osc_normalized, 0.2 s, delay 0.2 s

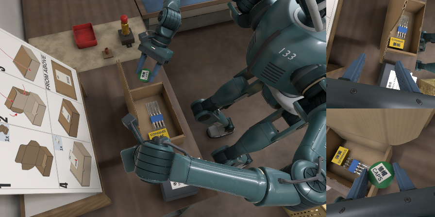R 485 -137 881, 53 36 -77, 55 -84 -1, 50. L 579 165 981, -1 -45 -89, -100 0 1, 60. Base. Camera 622 376 1591, -19 -44 -88, -94 33 4

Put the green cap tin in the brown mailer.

[0.135, 0.206, -0.165, -0.029, 0.094, -0.355, 0.27, 0.000, 0.000, 0.000, 0.000, 0.000, 0.000, -0.10, 0.000, 0.000, 0.000]
